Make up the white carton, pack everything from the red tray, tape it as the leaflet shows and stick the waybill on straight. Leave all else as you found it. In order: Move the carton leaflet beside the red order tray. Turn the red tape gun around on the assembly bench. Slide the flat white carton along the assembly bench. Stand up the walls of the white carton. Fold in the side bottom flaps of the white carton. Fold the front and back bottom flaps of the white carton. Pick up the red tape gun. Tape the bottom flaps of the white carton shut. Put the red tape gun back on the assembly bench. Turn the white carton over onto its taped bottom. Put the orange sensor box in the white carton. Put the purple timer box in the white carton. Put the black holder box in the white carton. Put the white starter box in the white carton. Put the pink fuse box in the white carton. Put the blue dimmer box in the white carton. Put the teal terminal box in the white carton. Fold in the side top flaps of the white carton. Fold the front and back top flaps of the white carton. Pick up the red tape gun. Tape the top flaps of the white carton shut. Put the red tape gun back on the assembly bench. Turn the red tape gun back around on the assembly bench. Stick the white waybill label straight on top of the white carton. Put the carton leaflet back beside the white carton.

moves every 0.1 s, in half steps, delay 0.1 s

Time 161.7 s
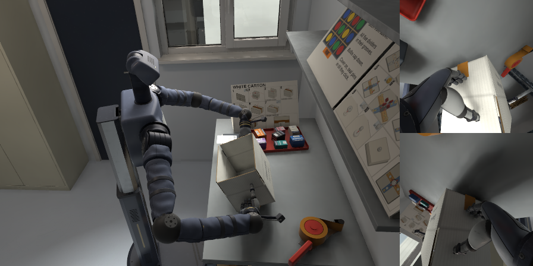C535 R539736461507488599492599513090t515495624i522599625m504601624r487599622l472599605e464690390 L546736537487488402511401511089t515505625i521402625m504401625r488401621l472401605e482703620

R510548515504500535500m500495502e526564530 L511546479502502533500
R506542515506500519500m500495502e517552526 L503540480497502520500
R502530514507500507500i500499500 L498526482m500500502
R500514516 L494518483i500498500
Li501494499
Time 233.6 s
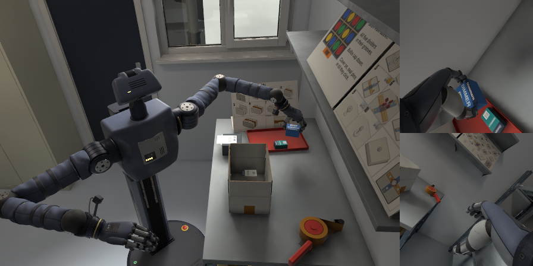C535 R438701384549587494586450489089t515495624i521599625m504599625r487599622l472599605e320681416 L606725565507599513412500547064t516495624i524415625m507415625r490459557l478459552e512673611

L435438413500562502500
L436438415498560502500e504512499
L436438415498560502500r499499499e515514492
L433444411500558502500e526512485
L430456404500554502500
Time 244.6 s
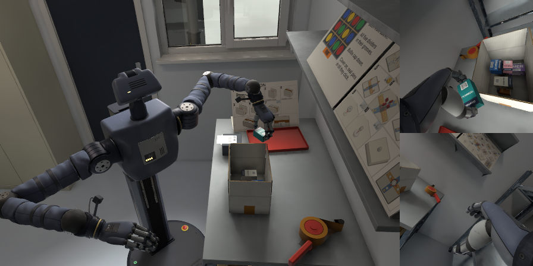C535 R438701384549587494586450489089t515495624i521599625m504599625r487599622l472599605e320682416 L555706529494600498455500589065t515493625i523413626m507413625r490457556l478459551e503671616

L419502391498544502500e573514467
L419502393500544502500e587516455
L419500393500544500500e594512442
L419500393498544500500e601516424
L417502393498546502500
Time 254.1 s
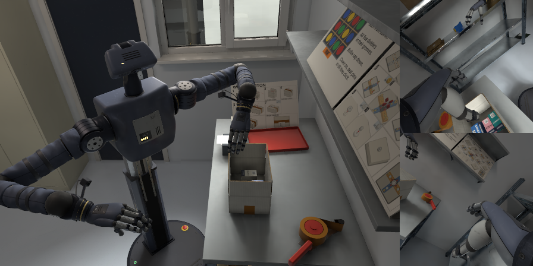C535 R435681383552585496585448492096t515488623i521605624m504605625r487606622l472603603e320670420 L517683477481597487534519592086t515502624i521403625m504399625r487399622l472399604e543653581

R479544491499496496500 L445526398465542520500t500493500m500505500r500505500l500502501
R479542493499494496500 L445528398465542520500t500493500i500505500m500506500r500505500l500499500
R479542491499494496500 L445528396467542520500t500493500i500505500m500506500r500505500l500501500
R477546489501494496500e503544523 L443528394467542520500t500493500i500505500m499505500r500505500l500502501e511582368
R477546489501494496500e503540523 L443528392467542518500i500505500m499505500r500505500e494584362
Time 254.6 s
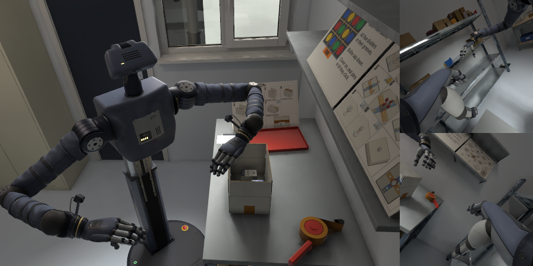C535 R429694380556583498583444497096t515488623i521606624m504606625r487607622l472604603e321685426 L500690446453583472560554559064t515491624i521412625m504410625r487408621l472402605e551671549

R477544489501496496500e505538521 L443528394467542518500t500495500i500505500m500505500r500505500l500502501e474586356
R481540491499496496500e508534519 L448524403467540518500i500505500m500505500r500505500e459576362
R486526496e504522513 L466514439478524511500t500496500i500505500m500505500r500505500l500502501
R496508499500498498500e501506504 L487504478i500505500m500505500r500505500l500503501
Re500498498 Lt500497500i500505500m500505500r500505500l500508502
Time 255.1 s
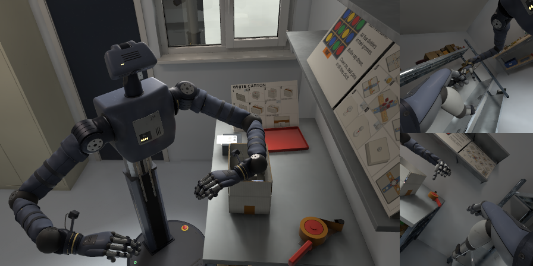C535 R425702378559581499581441499096t515488623i521606624m504606625r487607622l472604603e322692430 L488695426435571471564571529051t515485624i521420625m504417625r488416621l472405607e545686522

L503500506500500500500t500497500i500505500m500505500r500505500l500502501
Li500505500m500505500r500505500l500507501
L500500498t500497500i500505500m500505500r500505500l500508501
Li500505500m500505500r500505500l500507501
Lt500497500i500505500m500504500r500505500l500505500
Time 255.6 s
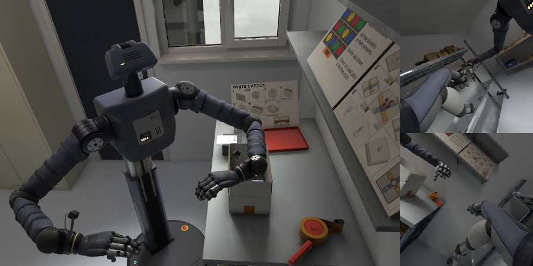C535 R425702378559581499581441499096t515488623i521606624m504606625r487607622l472604603e322691430 L489695427435571471564571529040t515481624i521428625m504425625r488423622l472417609e545686522

R498500502 Lt500497500i500505500m500504500r500505500l500505500
R496500499 Li500505500m500504500r500505500
Lt500497500i500505500m500504500r500505500l500505500
L498500500t500497500i500505500m500504500r500505500l500505500
Lt500497500i500505500m500504500r500505500l500505500
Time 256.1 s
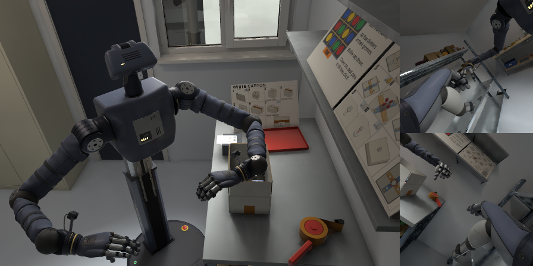C535 R424702378559581499581441499096t515488623i521606624m504606625r487607622l472604603e322692430 L489695427435571471564571529030t515478624i521435625m504430625r488430622l472423609e545686522

Lt500497500i500505500m500504500r500505500l500505500
Lt500496500i500505500m500504500r500505500l500505500
Li500505500m500504500r500505500l501505500
Lt500496500i500506500m500504500r500505500l501505500
Lt500496500i500506500m500504500r500505500l500505500
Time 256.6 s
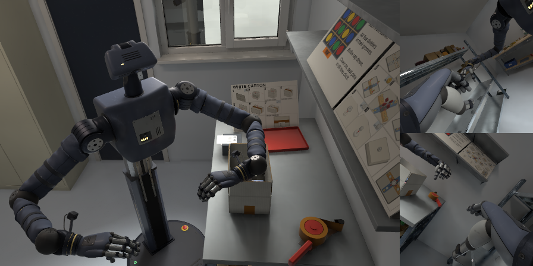C535 R424702378559581499581441499096t515488623i521606624m504606625r487607622l472604603e322692430 L488695427435571471564571529018t515473624i521442626m504436625r488438622l472431609e545686523

Lt500496500i500506500m500504500r500505500l500505500 B500500501
Lt500496500m500504500r500505500l500505500 B500500507
Lt500496500m500505500r500505500l500506500 B500500517
Lt500496500m500505500r500505500l500505500 B500500527
R504498502 L504500502t500496500m500505500r500504500l500505500 B500500536
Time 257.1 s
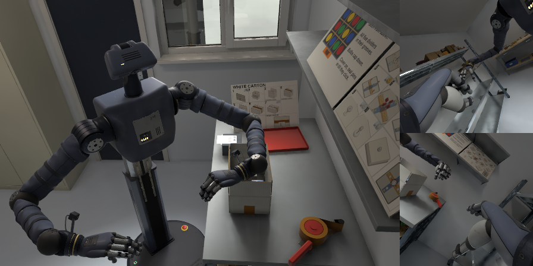C535 R430702378559581502581441503096t515488623i521606624m504606625r487607622l472604603e326692426 L492695430437571468563571532005t515466624i521449626m504444625r488447622l472440609e544686528

Lt500496500i500501500m500505500l500506500 B500500545
R504500501 Lt499495500m500504500l500506500 B500500553
R502500500 Lt499495500 B500500560
L502500502t500495500 B500500566
L502500502500498500500t500499500 B500500571
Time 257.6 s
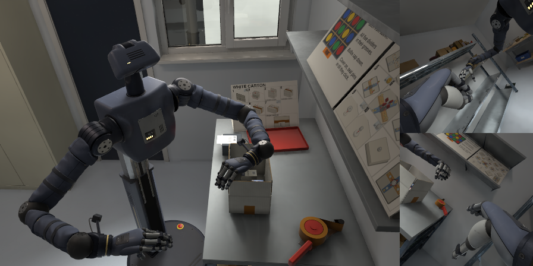C535 R459702384557581514578441519096t515488623i521606624m504606625r487607622l472604603e346691410 L509695447444571456556571544000t515461625i521449626m504449625r488449622l472447609e540686554

R502500502 Lt501493497i500505498m500502499 B500500575
Lt501487495i499508497m500504499 B500500579
Lt502484494i499509496m500504498 B500500582
Lt501494498i499504498m500501499 B500500583
Lt501498500i500502499m501500500 B500500583
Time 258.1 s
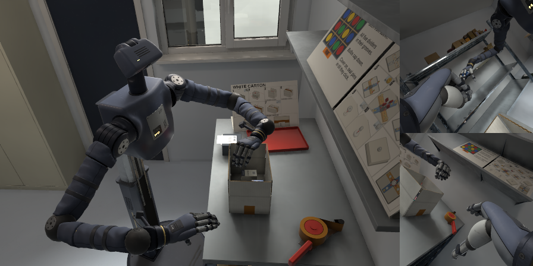C535 R492702400552581528571441539096t515488623i521606624m504606625r487607622l472604603e381691394 L524695474458571443542571557000t514457623i521450626m504451625r488449622l472447609e524686589

Lt501499499 B500500583
B500500581
Lm500501500 B500500577
B500500572
B500500567
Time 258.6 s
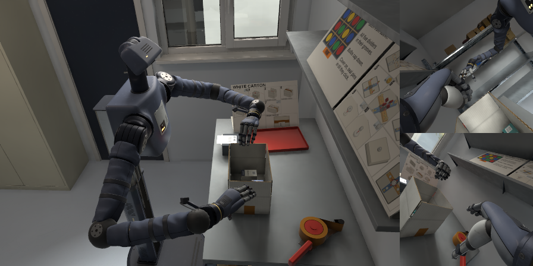C535 R524702428541581542556441558096t515488623i521606624m504606625r487607622l472604603e418691390 L533695508477571433523571567000t515459623i522449626m505451625r488449622l472447609e499686617

B500500561
B500500554
B500500547
R498500498 B500500538
L500498498t501497500i499503499 B500500529
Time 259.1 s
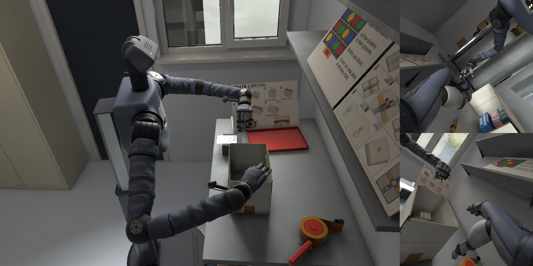C535 R540702452532581550543441568096t515488623i521606624m504606625r487607622l472604603e443691393 L532695532491571430509571570000t515459623i522449625m504451625r488449622l472447609e479686631

B500500519
R498500498 L501500496500502500500 B500500510
R499500496
hold
hold
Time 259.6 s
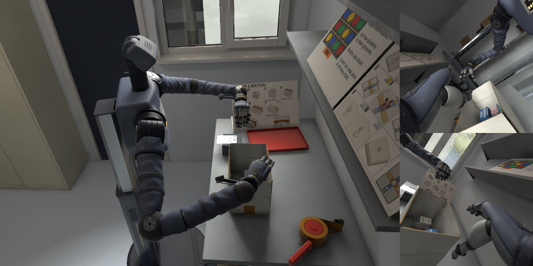C535 R543702457529581551540441570096t515488623i521606624m504606625r487607622l472604603e447692394 L531695537494571429506571570000t515459624i521449626m504451625r488449622l472447609e475686633

hold
R501500504 L499508504
R508500519500496500500 L496550516500496500500t500497499i500503499
R516500534500492500500 L494598529500492500500
R520504545500490500500 L493622535500490500500e457546505
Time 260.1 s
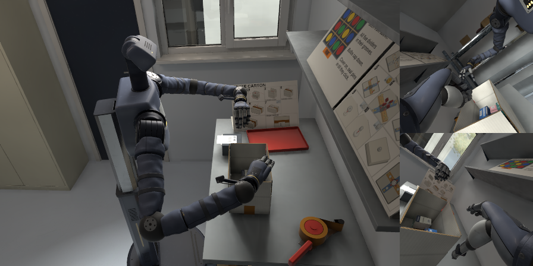C535 R544702460528581552539441571096t515488623i521606624m504606625r487607622l472604603e451691394 L531702539495571429505571571000t515459624i521449626m504451625r488449622l472447609e471691633

R520518547500492500500 L494622533500490500500e464540499
R514554536500494500500 L496598514e477534491
R507582527 L495568489e494528481
R504570535498498500500 L495536463t501497499
R502538549494496499500 L494518449
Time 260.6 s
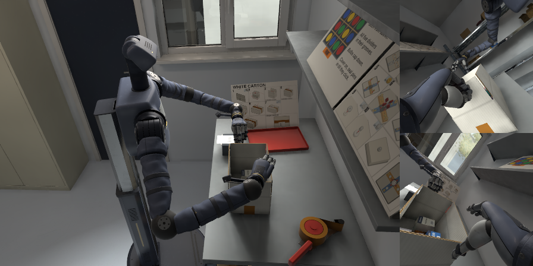C535 R548714470525581553535441573096t515488623i521606624m504606625r487607622l472604603e457698399 L530727542499570429501571570000t515459624i521449626m504451625r488449622l472447609e467699630

R501516559488492498500 L495508447
R498512562482488498500 L494510451500498500500
R498516560480484495500t501502501 L496518455
R497526556480482495500t503505502 L496526455t501497499
R496536550482482496500t504508503 L497532461e509512479
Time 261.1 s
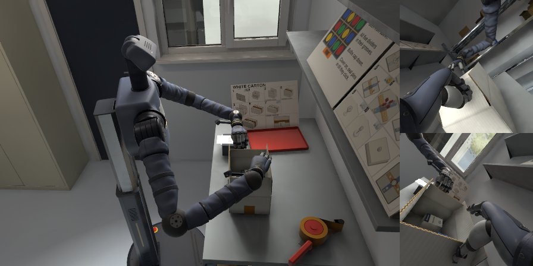C535 R547721486521588542523454586096t513481620i521606624m504606625r487607622l472604603e468699403 L529731529499570429501571570000t514460624i521451625m504451625r488449622l472447609e469703624

R494542548482482496500t504510504 L498532469i501500500
R494546546480482497500t504510504 L499528478t501490496i500505498m500502498
R497548542478484501500t504511504 L498528482t502484493i499509496m500504497
R498546534471490504500t505512504 L498522488t502483493i498511495
R498546528465494506500t504511504 L499514494
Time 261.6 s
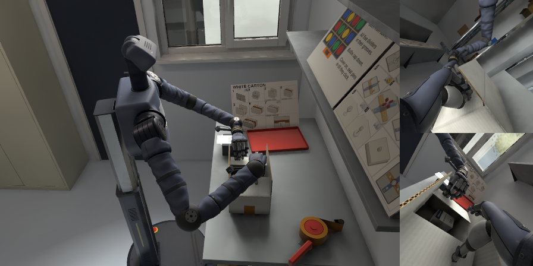C535 R546732496517596524510474596096t515487623i521606624m504606625r487607622l472604603e479702411 L528737524499570429501571570000t514455622i522449625m504450625r488449622l472447609e470706620

R501544524461498505500 L500508498
R501540520461500505500 L500498500
R500524512475500503500 L501454508t502490496i498509496m500504498
R500512502 L500402514t501498500i499504499m500501500e507458541
R498506500t501503501m500501500 L485382506500492500500t501502500i500502499e499450554
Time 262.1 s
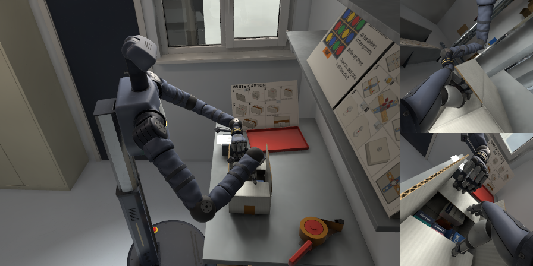C535 R546739499514599499509500600096t517491624i521606624m504606625r487607622l472604603e487702418 L528728525500571429501571571000t514455623i522449626m504450625r488449622l472447609e471702624

Rt500502501 L467396488498482500500t501502500i500502499e485458553
Rm500501500 L446430463498472500500m500501500e476470545
Rt499501500m501502501 L431458441498466500500e483472534
Rt499501500 L431478439496466499500e505460525
Rt499501500 L444490452494474497500e534436517
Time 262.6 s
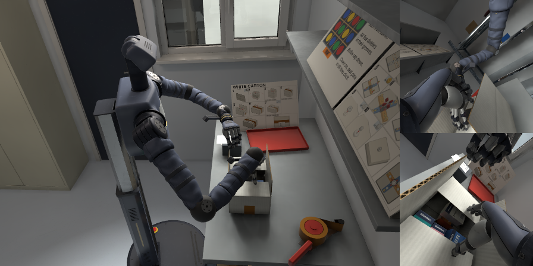C535 R546739499514599499509500600096t516490624i521606624m504606626r487607622l472604603e487702418 L515711515517570431484571568000t514458623i522449625m504450625r488449622l472447609e468691635

Rt499500500 L454500464494480499500e556420503
L460506469494480499500e558432485
L462514469498478500500e546468474
Rt499500500 L458534464500478500500e529518461
R500506498m501502499 L457562460500478500500e510566451
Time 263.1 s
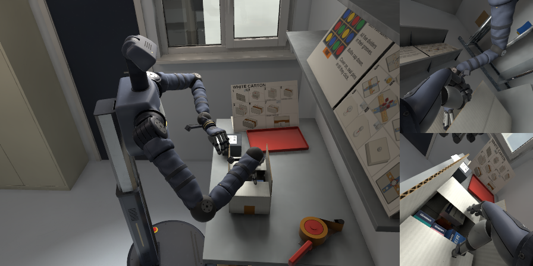C535 R546739499514599499510500600096t516489624i521606624m504606626r487607622l472604603e487702418 L503714505531567433472574561000t514458623i522449625m504450625r488449622l472447609e481680631

R500506498t499499500 L480562469498482500500e495572459
L514544484e493544477
L537520495t501499500i499502500e499514490
Rt499498499 L541506497e505500495
L539500497
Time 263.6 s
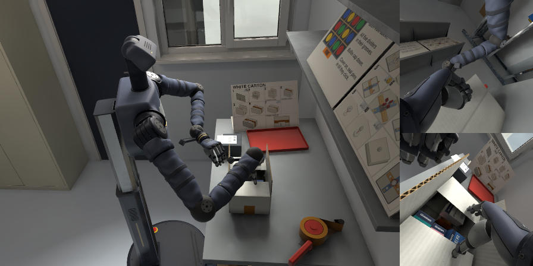C535 R546739499514599499509500600096t516489623i521606624m505607625r487607622l472604603e487702418 L505724501537567435467575558000t514458623i522449626m504451625r488449622l472447609e480690625

Rm500501500 L537504497t501498500i500503499
L537508497
Rm499500500 L539512497
L541520495
Rt500499500 L541530495
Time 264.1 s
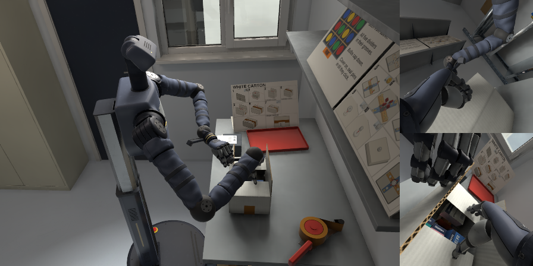C535 R546739499514599499509500600096t514488623i521606624m504607625r487607622l472604603e487702418 L515725500537566435468575558000t514458623i522449626m504450625r488450621l476449609e481691623

L541534495
L541536497
Rt501499500m501499501 L531530498
Ri501500500
hold
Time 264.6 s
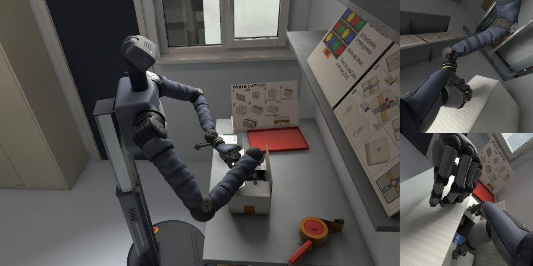C535 R546739499514599499509500600096t514488623i521606624m504607625r487607622l472604603e487702418 L522731499537566435468575558000t514458623i522449626m504450625r488450621l472447609e479697620

Rt501499500
hold
R499472496i500501500 L507508505
R497422492t502500500 L507512511
R503390490500506502500t501500500 L507518511
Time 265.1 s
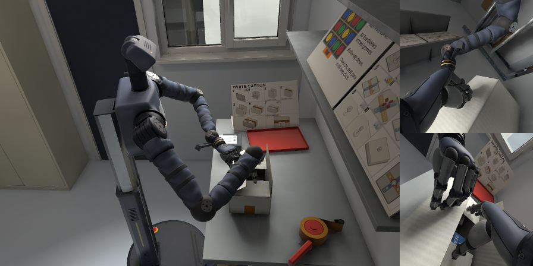C535 R546732498514599499509500600096t515487623i521606624m504606626r487607622l472604603e489699417 L522732500537566435468575558000t514458623i522449626m504450625r488448622l472447609e479697620

R509384491498514504500 L507522505
R526402485497528510500t499500500 L512522504
R547428476494544515500 L512522504
R558462469494554517500 L512520502
R561492466494556517500 L510518501t501498499i499506498m500501499l500504500
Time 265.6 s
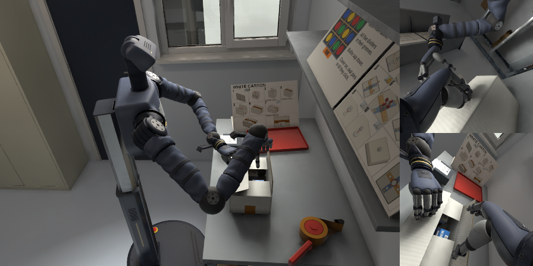C535 R553709493503600492539506592096t515487623i521606624m504606626r487607622l472604603e497690418 L524735500537566435468575558000t515457623i522449626m504450625r487448622l472447609e476701619

R553526466494550515500 L510516501t501496499i499507498m500502499r500502499
R542552469494542511500 L508516499i499508497
R516566482495528507500 L506514499
R489562494
R466540502
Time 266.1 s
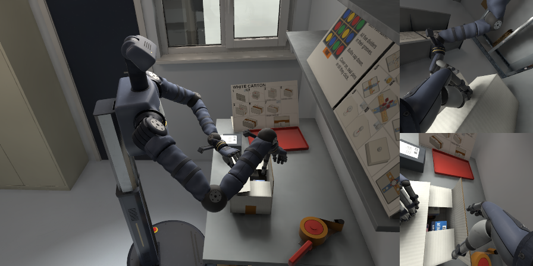C535 R559721487491599489565514575096t515487623i521606624m504606626r487607622l472604603e496693419 L525736500537566435468575558000t515456623i522450625m503449625r487449621l472451609e476702619

R455514502
R451502504
R449502506
R447508507i503495502
R445516507i503493503
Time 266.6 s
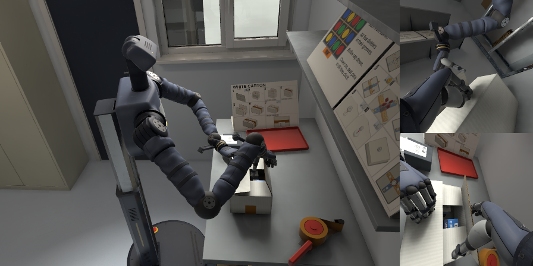C535 R546724488492599489566514574096t515487623i517612621m504606626r487607622l472604603e490694414 L525736500536566434468575558000t515456623i522450626m504450625r487449621l472451609e476702619

R449526506i504491503
R455534506i504490504
R461544505i505489504
R467550504i505490504m500500499
R478550501i505491503
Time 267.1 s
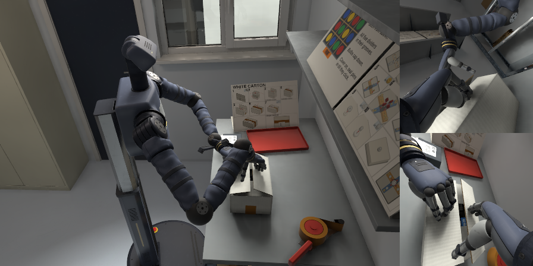C535 R537733489492599490566513574096t515488623i521604625m503608625r487607622l472604603e483697410 L525736500537566435468575558000t514455623i522450625m504450625r487449621l472451609e476702619

R488544502m501498500 L502512502
R494532501
Ri500501500
Ri498505499m503496502
Ri498506498
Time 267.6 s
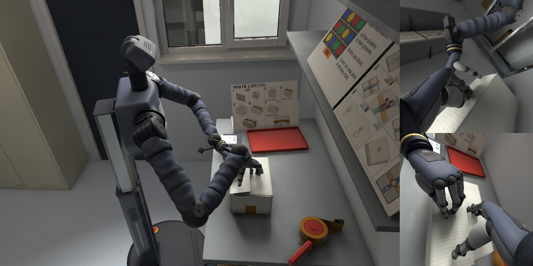C535 R536736489493599491565511575096t515487623i522603625m502608624r487607622l472604603e481698410 L525737500537566435468575558000t514455623i522450625m503450625r487449621l472451609e476702619

Rt500502501i498500500m503493502r500498500l500498501
R504498499t500510501i499489500m502487501r500490500l500492504 L502504500
R515476496497500506500t500512501m501486501r500488500l500490505 L500492500
R531456496t500514501i500490499m500487500r500489500l500489504 L494476501502502500500
R539446493i500489500m500488500r500489500l500488502 L486464500
